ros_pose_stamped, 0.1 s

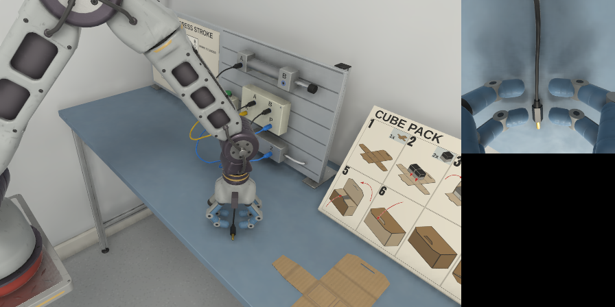R 767 -216 11, 5 2 -100, 71 -70 2, 24, tips 18 -21 129, 18 19 129, -18 19 129, -18 -19 129. Base. Camera 333 -640 635, 57 59 -57, 74 -67 5
pose: {position: {x: 0.7675, y: -0.2157, z: 0.0111}, orientation: {x: 0.922, y: 0.387, z: 0.028, w: 0.001}}
gripper: {position: 0.0237}
thumb: {thumb_x: 0.0184, thumb_y: -0.0211, thumb_z: 0.1294}
index: {index_x: 0.0184, index_y: 0.0186, index_z: 0.1289}
middle: {middle_x: -0.0184, middle_y: 0.0192, middle_z: 0.1287}
ring: {ring_x: -0.0184, ring_y: -0.0191, ring_z: 0.1287}
base: {forward: 0.0000, left: 0.0000, turn_left: 0.000}

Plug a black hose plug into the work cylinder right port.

pose: {position: {x: 0.7665, y: -0.2153, z: -0.0019}, orientation: {x: 0.920, y: 0.392, z: 0.028, w: 0.000}}
gripper: {position: 0.0155}
thumb: {thumb_x: 0.0184, thumb_y: -0.0151, thumb_z: 0.1274}
index: {index_x: 0.0184, index_y: 0.0086, index_z: 0.1249}
middle: {middle_x: -0.0184, middle_y: 0.0092, middle_z: 0.1247}
ring: {ring_x: -0.0184, ring_y: -0.0091, ring_z: 0.1247}
base: {forward: 0.0002, left: 0.0000, turn_left: 0.000}
